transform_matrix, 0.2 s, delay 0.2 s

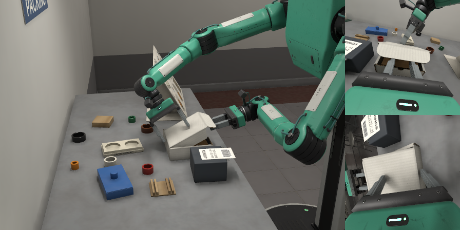R 633 0 880, -48 37 -79, 85 0 -52, 100. L 490 -3 896, 96 0 -27, 0 -100 0, 40. Base. Camera 841 1317 1494, -14 -92 -38, -99 16 -2
right matrix: 0.195 0.854 -0.483 0.633 0.929 -0.002 0.371 0.000 0.316 -0.521 -0.793 0.880; gripper: 0.100
left matrix: 0.266 0.001 0.964 0.490 0.002 -1.000 0.001 -0.003 0.964 0.002 -0.266 0.896; gripper: 0.040
base: 0.000 0.000 0.000

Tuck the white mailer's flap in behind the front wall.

right matrix: 0.193 0.855 -0.481 0.633 0.929 -0.001 0.371 0.000 0.316 -0.518 -0.795 0.879
left matrix: 0.497 0.001 0.868 0.454 0.006 -1.000 -0.002 -0.003 0.868 0.006 -0.497 0.903
